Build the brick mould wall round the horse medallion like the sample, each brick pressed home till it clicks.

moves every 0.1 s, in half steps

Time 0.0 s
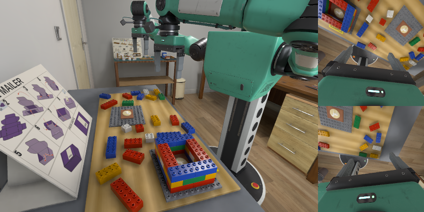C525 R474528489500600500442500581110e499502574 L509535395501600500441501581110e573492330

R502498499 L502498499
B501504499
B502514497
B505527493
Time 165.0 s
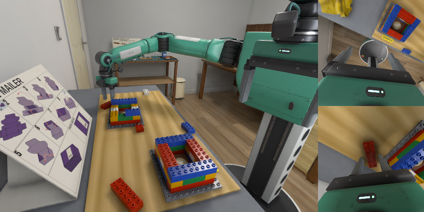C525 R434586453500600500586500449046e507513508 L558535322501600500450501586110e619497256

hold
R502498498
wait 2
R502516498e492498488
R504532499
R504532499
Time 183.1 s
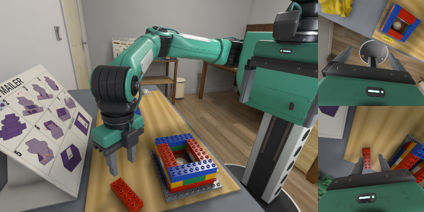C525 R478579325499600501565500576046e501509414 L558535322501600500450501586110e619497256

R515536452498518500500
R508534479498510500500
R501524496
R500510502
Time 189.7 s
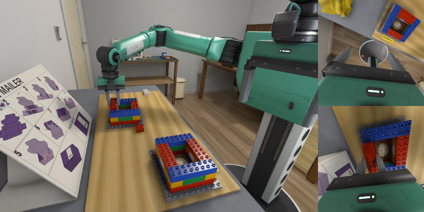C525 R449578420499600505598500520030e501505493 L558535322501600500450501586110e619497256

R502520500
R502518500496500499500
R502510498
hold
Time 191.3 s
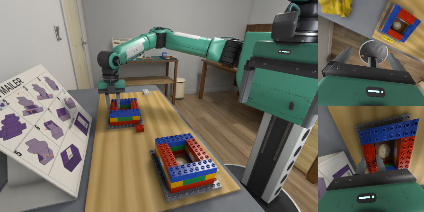C525 R449582420500600501598500520030e501506494 L558536322501600500450501586110e619497256

hold
R504500501502500500516
hold
hold
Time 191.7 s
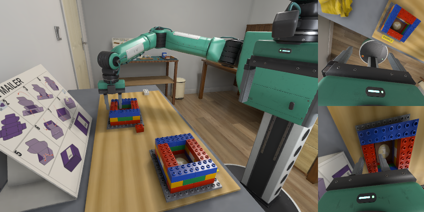C525 R449582420500600501598500520046e501506494 L558535322501600500450501586110e619497256

R504498501500500500500
hold
hold
hold
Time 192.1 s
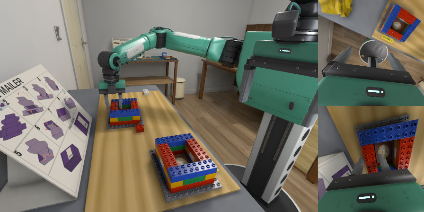C525 R450582420500600501598500520046e501506494 L558535322501600500450501586110e619496256

R502484500
R502464500
R504436501
R510416502
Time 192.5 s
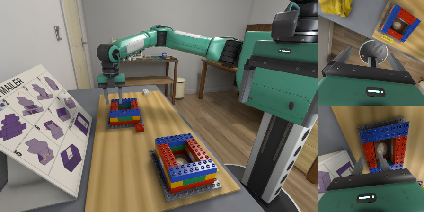C525 R450573420500600501598500520046e502504495 L558535322501600500450501586110e619496256

R526404505
R541404510
R561416513e523472531
R576430518
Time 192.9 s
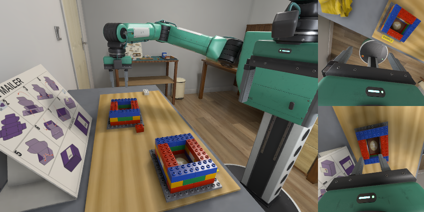C525 R459555422499600501598500520046e506499501 L558535322501600500450501586110e619496256

R586444520
R587454522
R578466520
R564476516
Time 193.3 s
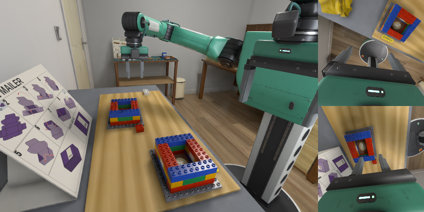C525 R476546427499600501598501520046e512498511 L558535322501600500450501586110e619497256

R547486509
R530492505
R516494503
hold
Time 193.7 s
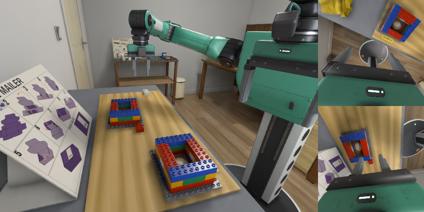C525 R481544428500600501598500520046e514499514 L558535322501600500450501586110e619497256

hold
hold
hold
hold
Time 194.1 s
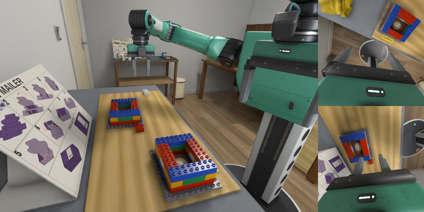C525 R481545428500600501598500520046e514499514 L558535322501600500450501586110e619497256

hold
hold
hold
hold
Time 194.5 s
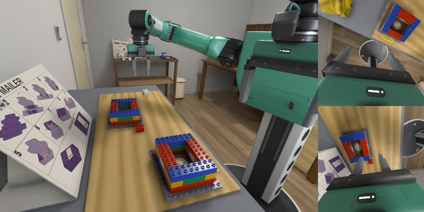C525 R481545428500600501598500520046e514499513 L558535322501600500450501586110e619497256

done
